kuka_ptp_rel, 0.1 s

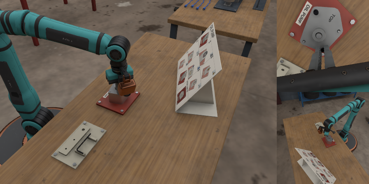R joints -25 -10 111 0 79 56, 504 210 88, -1 0 -100, 52 86 -1, 9. Camera 1056 -419 815, -44 61 -66, 81 59 1

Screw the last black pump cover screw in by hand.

PTP_REL {A1 0.07, A2 0.08, A3 -0.07, A4 -0.01, A5 0.07, A6 11.87}
GRIP(0.4)
